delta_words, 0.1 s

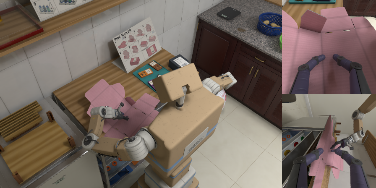R 133 1436 1079, -92 20 -33, -19 -98 -6, 30, tips 0 -24 146, 0 23 147. L -110 1451 1102, 40 76 51, 77 3 -64, 19, tips 0 18 146, 0 -18 147. Base. Camera 1484, 0 75 67, 100 0 0

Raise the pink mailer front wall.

R left 14 down 31 near 43 cw 2 tipleft 1t500499499i500500500 L left 16 down 3 near 3 tipnear 5 cw 5 tipleft 3 open 1t500500500i500499500 B500500500
